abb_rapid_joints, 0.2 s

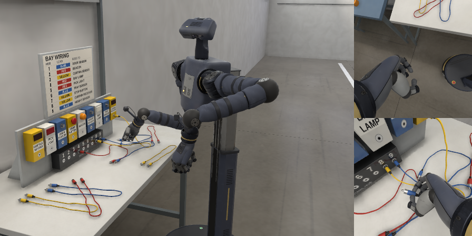R joints -15 -6 -1 124 -28 -81 108, 425 -259 61, 60 22 -77, -9 -93 -34, 2, tips 18 34 106, 18 58 107, 7 45 63, -11 43 55, -22 42 51. L joints 58 104 -74 110 97 -66 18, 310 491 209, -50 -21 -84, -84 -12 53, 11, tips 17 -29 107, 18 -65 107, 7 -44 74, -10 -41 66, -21 -39 59. Torso joints 830. Base. Camera 797 1677 803, -33 -90 -29, -94 34 2
T_ROB_R: MoveAbsJ [-14.7,-6.4,-0.9,123.6,-28.2,-81.3,108.2], vmax, fine, tool0;
T_ROB_R: g_MoveTo 2.4;
T_ROB_R: Set_thumb [17.6,34.0,105.9];
T_ROB_R: Set_index [18.4,58.0,107.2];
T_ROB_R: Set_middle [6.5,45.0,62.6];
T_ROB_R: Set_ring [-10.6,43.3,55.4];
T_ROB_R: Set_little [-21.9,42.2,50.8];
T_ROB_L: MoveAbsJ [57.6,104.5,-74.4,110.4,97.0,-65.5,17.5], vmax, fine, tool0;
T_ROB_L: g_MoveTo 10.7;
T_ROB_L: Set_thumb [17.5,-28.7,106.7];
T_ROB_L: Set_index [17.5,-64.9,107.4];
T_ROB_L: Set_middle [6.6,-43.9,74.0];
T_ROB_L: Set_ring [-9.7,-40.5,65.6];
T_ROB_L: Set_little [-21.1,-39.2,59.5];
Set_torso [830.3];
Set_base [0.0,0.0,0.0];

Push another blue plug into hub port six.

T_ROB_R: MoveAbsJ [-2.4,-5.5,-5.4,113.3,-32.9,-90.8,123.1], vmax, fine, tool0;
T_ROB_R: g_MoveTo 0.2;
T_ROB_R: Set_thumb [18.6,42.2,101.9];
T_ROB_R: Set_index [19.4,49.9,103.2];
T_ROB_R: Set_middle [6.5,44.9,62.2];
T_ROB_R: Set_ring [-10.0,43.2,55.3];
T_ROB_R: Set_little [-21.3,42.2,51.1];
T_ROB_L: g_MoveTo 10.5;
T_ROB_L: Set_thumb [16.7,-29.3,106.0];
T_ROB_L: Set_index [17.1,-65.5,106.8];
T_ROB_L: Set_middle [6.6,-44.0,74.2];
T_ROB_L: Set_ring [-9.7,-40.6,65.7];
T_ROB_L: Set_little [-20.9,-39.1,59.4];
